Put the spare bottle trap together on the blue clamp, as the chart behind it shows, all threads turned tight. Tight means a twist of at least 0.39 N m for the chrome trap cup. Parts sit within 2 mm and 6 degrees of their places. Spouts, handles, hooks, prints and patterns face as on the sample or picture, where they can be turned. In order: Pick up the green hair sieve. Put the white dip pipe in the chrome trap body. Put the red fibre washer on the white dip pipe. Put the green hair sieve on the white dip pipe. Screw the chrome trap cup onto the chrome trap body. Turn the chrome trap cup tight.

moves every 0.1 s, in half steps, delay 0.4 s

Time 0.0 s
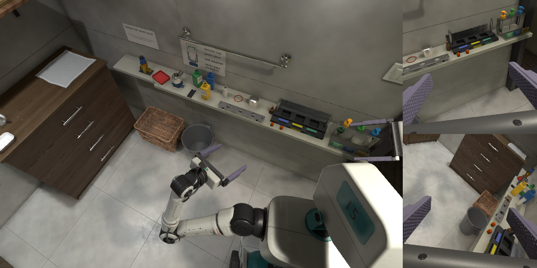C557 R639706367411542519501461592128e708729300 L517705354569542560567495426128e451746290

hold
R500496500 L500496500
R500484500e500484500 L500484500e500484500
R500468500e500468500 L500468500e501468499
R500456500e500456500 L500456500e500456500
R500450500e500452503 L500450500e497450506
R500450500e500454503 L500452500e497452506
R500456500e500458503 L500456500e499456501
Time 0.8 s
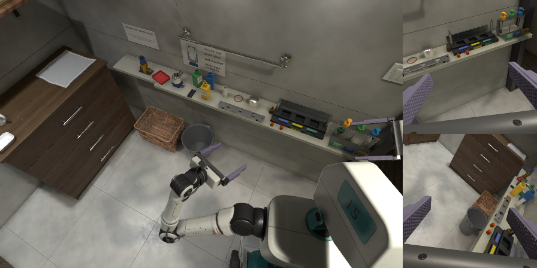C557 R640701367411542519501461592128e708725301 L517700354569542560567495426128e451742290

R500462500e500462500 L500460500e500460500
R500462500e500462500 L500462500e500462500
R500462500e500462500 L500462500e500464500
R500462500e500462500 L500462500e501462499
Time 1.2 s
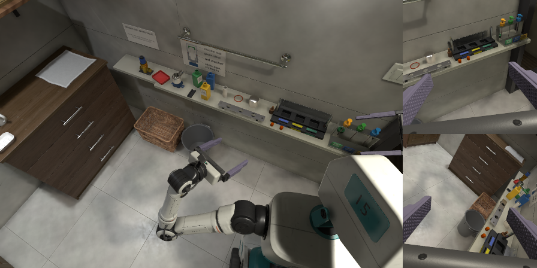C557 R639691367411542519501461592128e708715301 L517691354569542560567495426128e450731291

R500466500e500464497 L500466500e503466494
R500478500e501470493 L500478500e507476490
L500492500
hold
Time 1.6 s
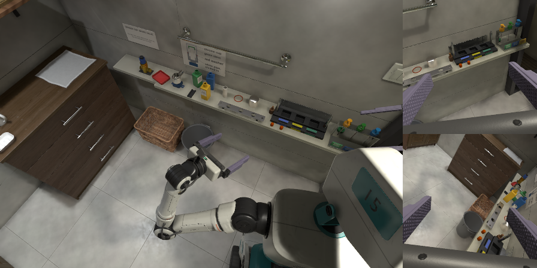C557 R639682367411542519501461592128e708707301 L517681354569542560567495426128e450722291

hold
hold
R500498500
L500498500 B500500501
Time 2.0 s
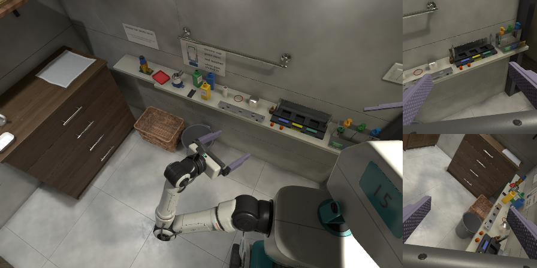C557 R640680367411542519501461592128e709703300 L517679354569542560567495426128e451720290

B500500509
B500500523
R497498500 L499500499 B500500538
B500500550
R497500500 L499500499 B500500560
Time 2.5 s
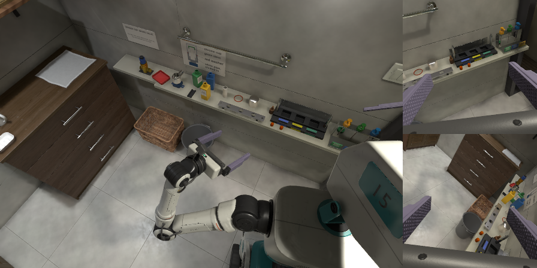C557 R639680367411542519501461592128e708703302 L517679354568542560567495426128e451719289

R499500501 B500500567
B500500570
B500500570
B500500567
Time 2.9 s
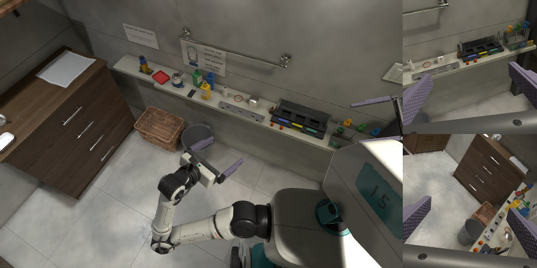C557 R626680374410542507489461591128e702703320 L506679345560542568576495435128e449719270

L500500500 B500500560
B500500549
B500500537
R503500500 B500500523
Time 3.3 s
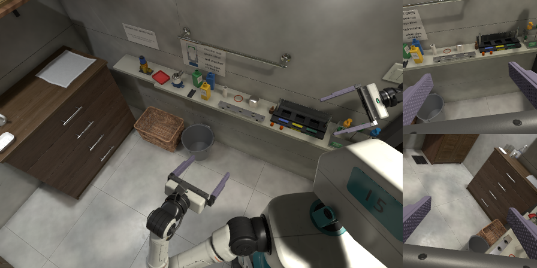C557 R599680383411542485468461586128e688703346 L490679326542542580589495455128e452720243

L501500501
R503500500 L503500503
hold
hold
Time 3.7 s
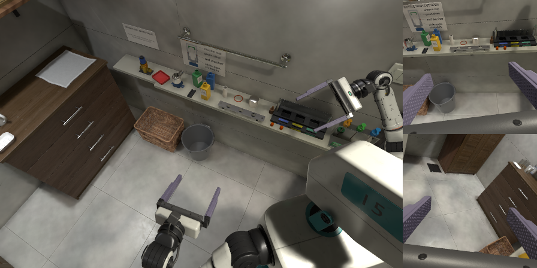C557 R586680384413542475458461582128e678703358 L484679315533542585594495466128e456720228

hold
R511512497497498494460
R526526495496498487460
R544542491496496479460
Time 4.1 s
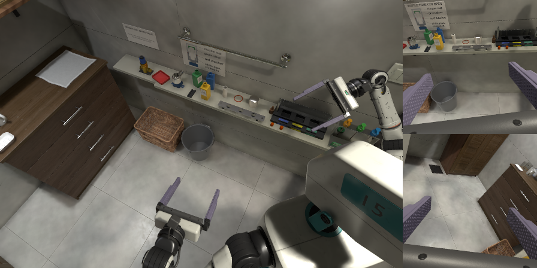C557 R586680384413542475458461582128e678703358 L484679315532542585594495466128e456719228

R561556485495494472500
R572560485493492467460
R579562487496490465460
R584560488499488465464e524470485
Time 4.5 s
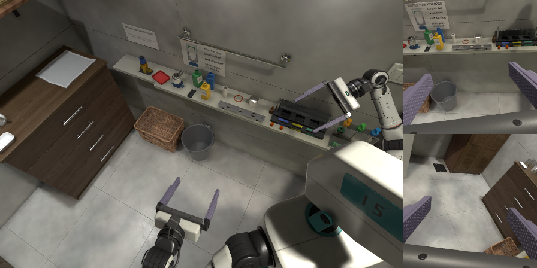C557 R591685383418549472453467582126e680702357 L484679315532542585594495466128e456719228

R586556491500488466500e534460475
R592552497503488466500e533456474
R593550504506486466500e526456478
R589544511509486469500e524446476 Le500500500
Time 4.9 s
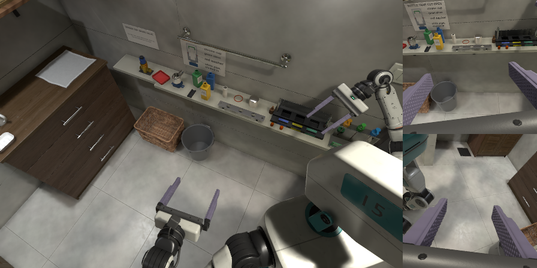C557 R606697380432565466442481579054e685699353 L484679315532542585594495466128e456719228

R585538515510488473500e522440473 Le500502500
R587536524513488473500e516446476
R590536535517486472500e509458483
R587536546520484475500e503470492
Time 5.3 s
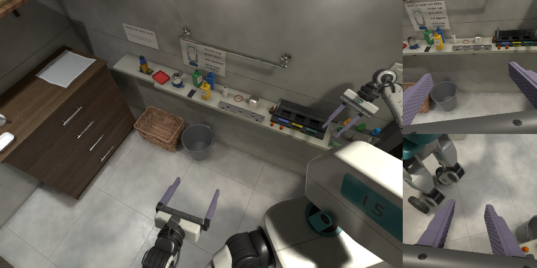C557 R626709380454580463432494573050e692688348 L484679315532542585594495466128e456719228

R581534555523484478500e501488496
R576532563527486479500e500494500
R570532569529486481500
R566532573530486482500
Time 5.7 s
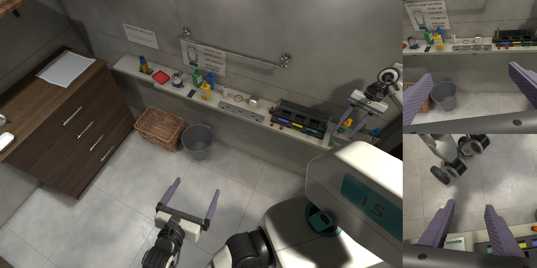C557 R645716387474591469424501565050e694679344 L484679315532542585594495466128e456719228

R560534576530486482500
R556536577530488482500
R553538577530488482500
R544544566527490485500
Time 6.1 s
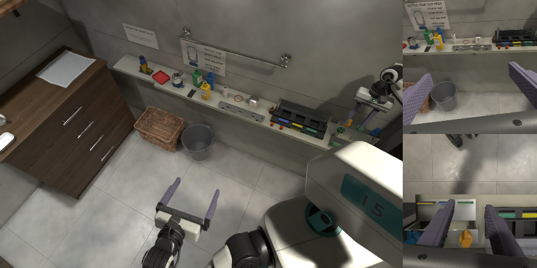C557 R662723401491598485417500556050e694678343 L484679315532542585594495466128e456719228

R531550551523494489500
R517556534514496495500
R507558518507498496500
R503550509
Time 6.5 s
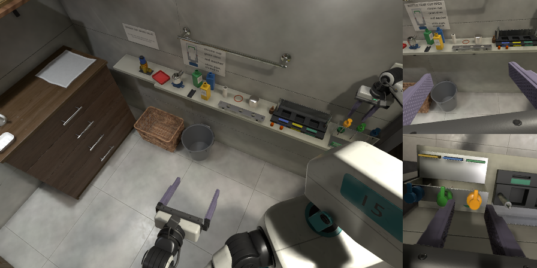C557 R675731417504600506412501548050e695681343 L484679315532542585594495466128e456719228

R499536501
R499520499
R500508500
hold
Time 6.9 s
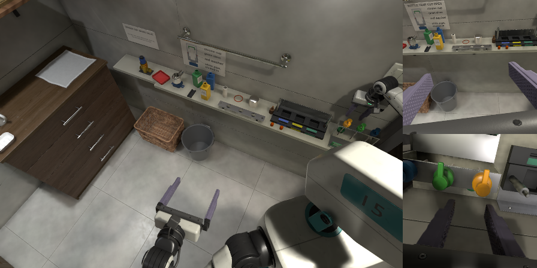C557 R678744423509598515411501546050e696684342 L484679315532542585594495466128e456719228

hold
R499516501499502501500
R499536501497502503500
R501550501496500504500
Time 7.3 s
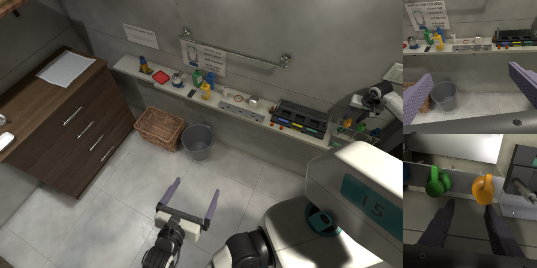C557 R678747423509598515411501546050e696685342 L484679315532542585594495466128e456719228

R501556501496500504500
R501556501496500501500
R500554503496500501500
R500546503497500503500
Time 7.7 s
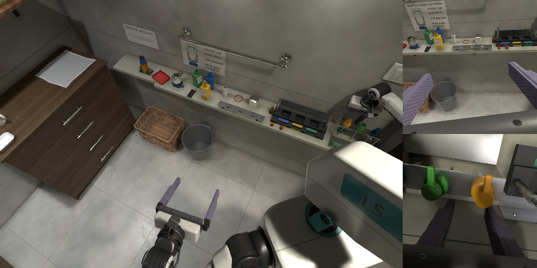C557 R678754423507599513412500547050e695686343 L484679315532542585594495466128e456719228

R501534501
R500516500499500501500
R500504500
hold
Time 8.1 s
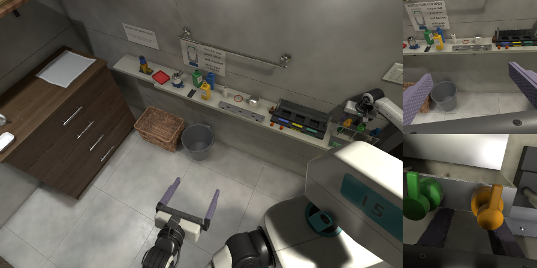C557 R678765424505599510412500547050e694689345 L484679315532542585594495466128e456719228

hold
hold
R503502503
R503504506501498499500
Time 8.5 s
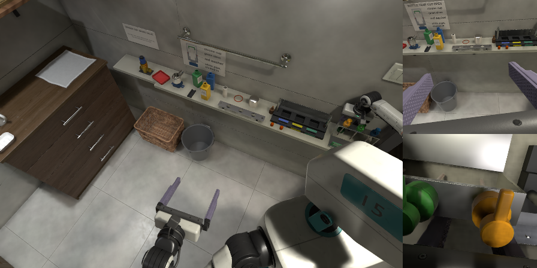C557 R678768424504599509412500547050e693690346 L484679315532542585594495466128e456719228

R501506504
R501508501
R501508501
R500506500499500501500
R499506499
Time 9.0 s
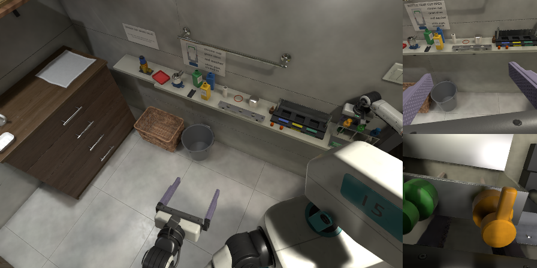C557 R679769425505599510411500546050e693690346 L484679315532542585594495466128e456719228

R499506499497500500500
R499508496496500501500
R497508494496500501500
R499508496497500503500
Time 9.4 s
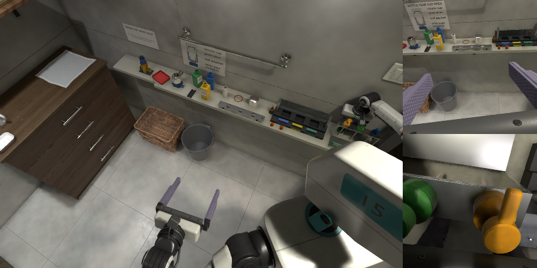C557 R679770425504600509411500546050e692690346 L484679315532542585594495466128e456719228

R497508497497500503500
R497506497
hold
hold
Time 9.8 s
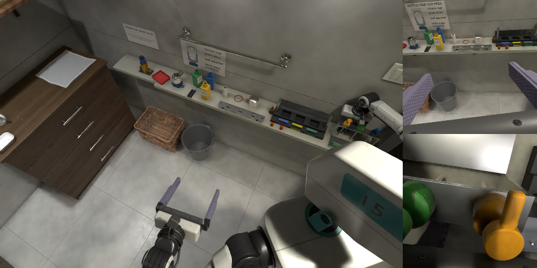C557 R678772424503600506411500546050e692691347 L484679315532542585594495466128e456719228

R501502499500500500480 L500500500500500500460
L500500500500500500460
L500500500500500500460
hold
hold
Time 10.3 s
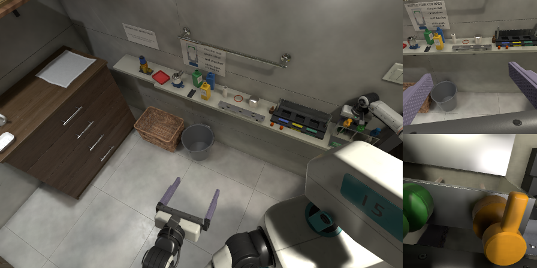C557 R678773423502600505411500546050e691691348 L484679315532542585594495466128e456719228

L500500500500500500460
L500500500500500500460
hold
hold
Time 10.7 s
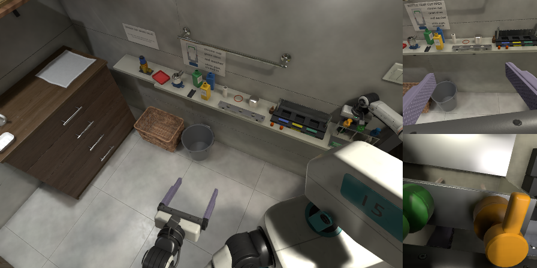C557 R678773423502600505411500547036e691691348 L484679315532542585594495466096e456719228

hold
R500494503501500499500
R503486506504500496500
R503476506507500496500
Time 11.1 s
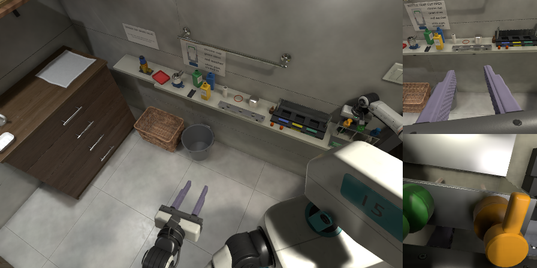C557 R678773423502600505411500547036e691691348 L484679315532542585594495466048e456719228

R501468504507500496500
R501454504507500496500
R501440501507500496500
R500430503507500496500
R500422503506500497500
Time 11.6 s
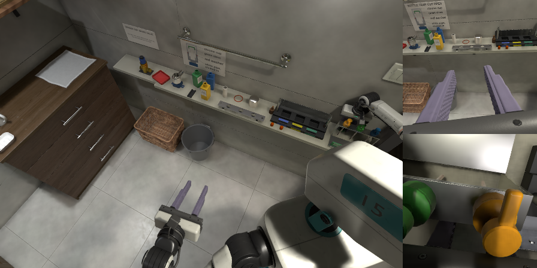C557 R679768425505599509411500546036e693690346 L484679315532542585594495466048e456719228

R500420500
R500418500501500499500e497474503
R494418494499502501500
R485420481494506503500
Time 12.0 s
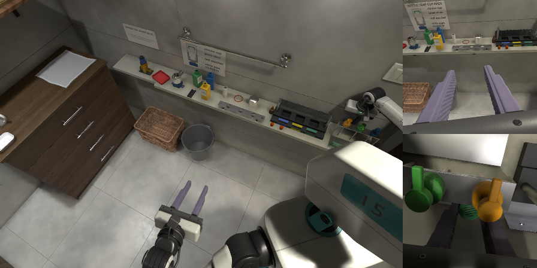C557 R679753425508599514412500547036e695687343 L484679315532542585594495466048e456719228

R474434459490514504500
R458450434486524508500
R449466422481530513500 L497508503
R443476422483532514500 L491522511503502500500
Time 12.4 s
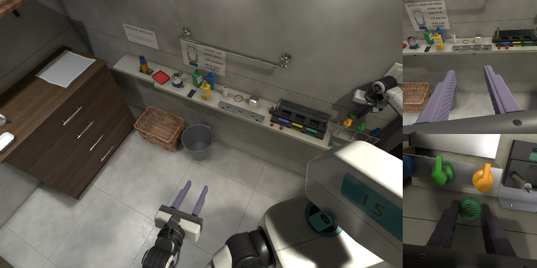C557 R678737424507599514412500548036e694682344 L484679315532542585594495466048e456719228

R441484429483532514500 L483544522507506501500
R443490436486532514500 L476562532510508502500
R445494447487534513500 L473574541511508500500
R448498456489536514500 L477580545511510500500
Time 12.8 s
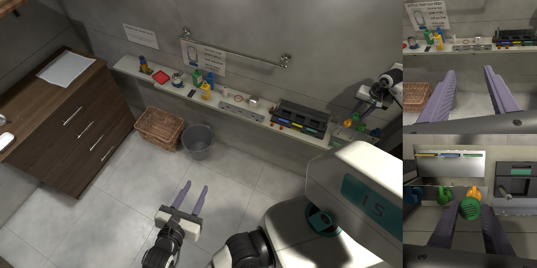C557 R667726408501600502424500566036e696680341 L483681316533541585594496466048e458722227

R452502465491536514500 L482580548508510500500e538540496
R455506474493536513500 L488578551508512500500e528530500
R456508481494536511500 L495578552507512499500
R459510487496536510500 L505578557504510499500
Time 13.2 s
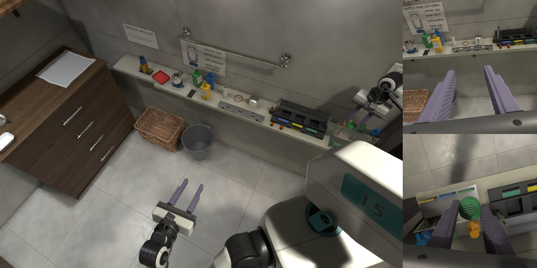C557 R656724397493600494441500581036e698681339 L478695323538535586592498460048e468734226

R461510491497534511500 L521572558500510500500
R460510494497534511500 L536564560496510501500
R459510495497536511500 L550554560491506506500
R459508498500536511500 L563542556489504508500
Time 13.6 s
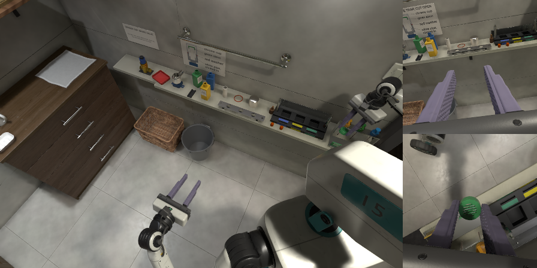C557 R645726391481598494469500595036e699682337 L477714337548529583587500450048e473740228

R458504499501536513500 L573530552487502510500
R459502501500536514500 L579520552483500511500
R462502504501534513500 L576512546483500511500
R466502505503530511500 L567506538483500511500
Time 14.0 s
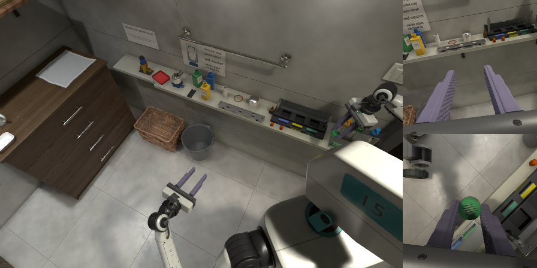C557 R638728390473596497492501600036e701684335 L486725348552533579584500445048e468739232

R469500505501526510500 L560502530484500510500
R473498507501524510500 L552502527484500510500e457458584
R476498507503524509500 L545502526484498510500e485500596
R477498508503524509500 L542502523486498511500e509528606
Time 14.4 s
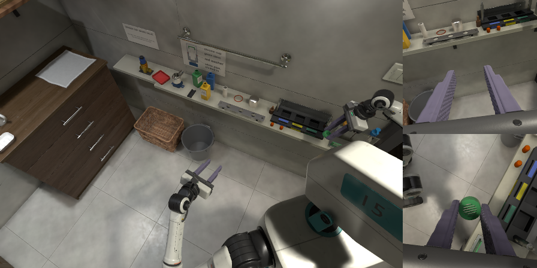C557 R628728390464593508521500598036e702685332 L505730360549548573583500444048e453727244

R477496511504526510500 L549502525481500513500e525538629
R476494515506530511500 L559504529477502514500e531516649
R477494517507530513500 L558502528477502517500e529490642
R480494514507528510500 L546502522479502515500
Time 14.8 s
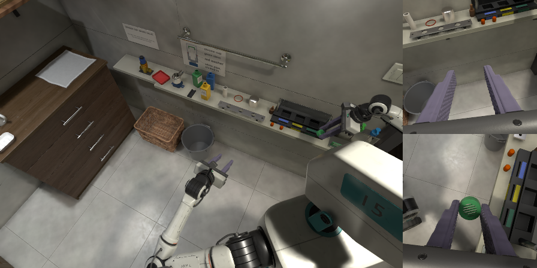C557 R622728392461590516539500592036e702685331 L516731365545560567583500444048e448725265

R487496510506520506500 L534500515486500511500
R493496507504512504500 L523498509490500507500
R497498503501506504500 L511498503
L503500500499500501500
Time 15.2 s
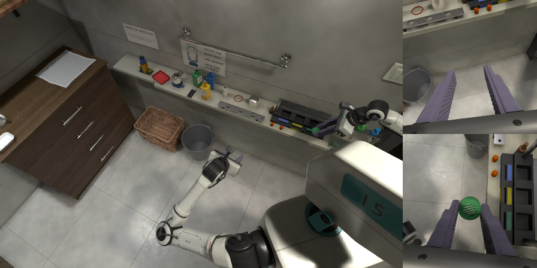C557 R618727395458586528557500582036e703685330 L526731371539573556582500443048e456726295

L500500500
hold
hold
hold
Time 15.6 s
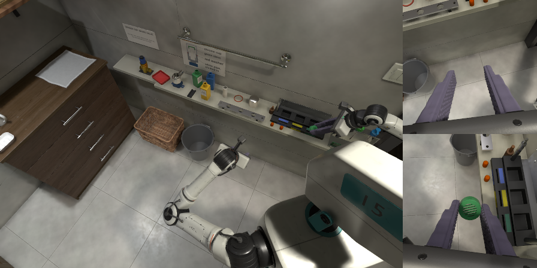C557 R616726396458584534563501577036e703685330 L531731372535579551582500443048e459724303

B500500501
B501500507
B503500517
B505500527
R499500501 L497500500 B507500536
R499500501 B509500545
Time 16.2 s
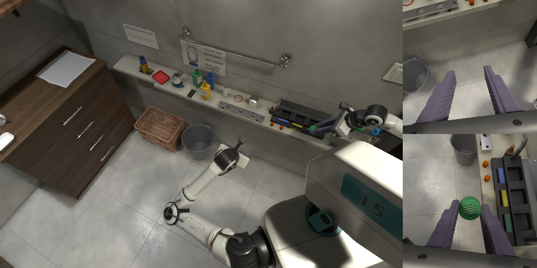C557 R616726396458584533563501578036e703685331 L530731372535579551583500443048e459724302

B510501553
B511501560
R497500500 L499502499 B512501566
B513501571
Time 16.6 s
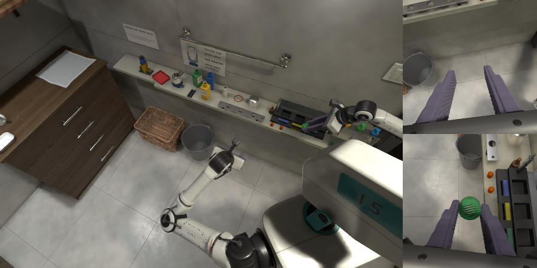C557 R601726403455584528554501584036e694685347 L518731369529579555588500453048e455724292

R500500500501500499500 B513501575
R500500500 B514501577
B514501578
B514501578
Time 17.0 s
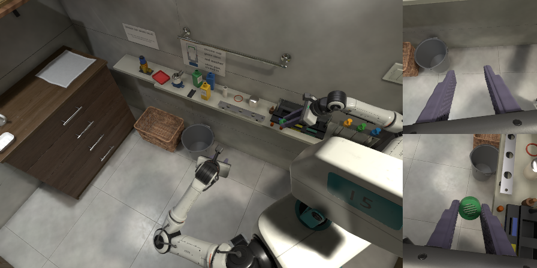C557 R571726410450585519536501593036e674685373 L497731360517579559596500472048e451724271

B514501577
B514501575
B513501571
B512501566
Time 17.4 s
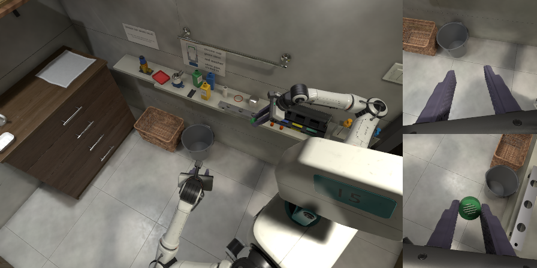C557 R539726410448585508515500599036e644685399 L478731346504579562600500492048e452724246

B511500560
B510500553
B508500545
B506500537
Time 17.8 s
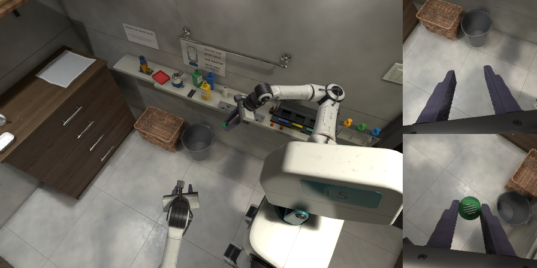C557 R506726403447585496493500600036e611685416 L461731327491579561599500515048e457724224

R503498500 B505500528
L500498503 B503500518
R501500501 B502500508
L501500501 B504500501
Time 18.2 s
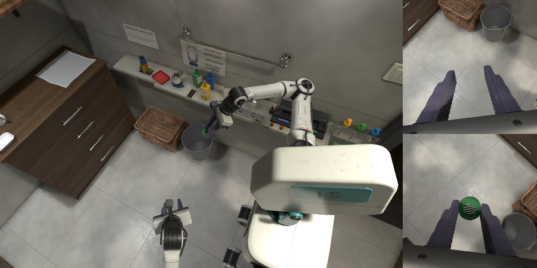C557 R483726393449585487476500597036e588685423 L451731310480579559595500532048e464724211

R501500501 B511500499
B521500499
B531500500
B539500500
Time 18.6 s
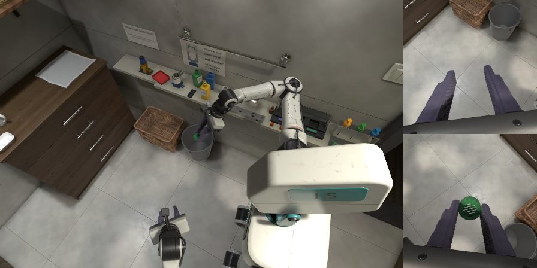C557 R479726391449585486473500596036e583685424 L449731307478579558594500535048e465724209

B547500500
B553500500
B559500500
B563500500
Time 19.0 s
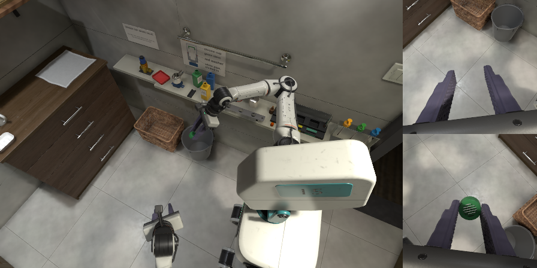C557 R467726396449585486473500596036e572685428 L438731312478579558594500535048e453724213

B566500500
B567500500
B567500500
B566500500
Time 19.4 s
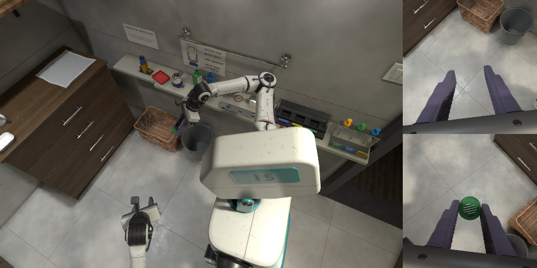C557 R447726403449585486473500596036e547685437 L417731319478579558594500535048e429724222

B564500499
B560500499
B555500500
B549500500
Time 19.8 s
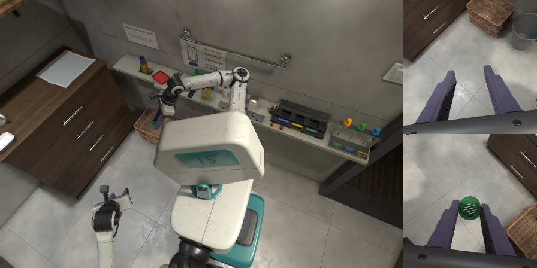C557 R415726415449585486473500596036e519685447 L385731331478579558594500535048e401724232

B542500500
B534500500
B525500500
B515500500
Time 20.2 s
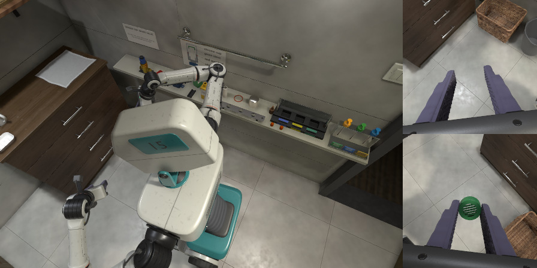C557 R394726422449585486473500596036e496685456 L364731338479579558594500534048e377724241

B506500500
B502500497
R501500499500502500500 B502500492
B505500485
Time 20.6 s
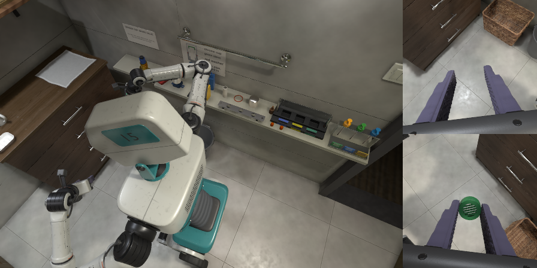C557 R381726427449585486473500596036e485685460 L351732343479579558594500534048e366724245

B508500479
R501500501 B510500473
L500500503500502500500 B512500467
B514500461
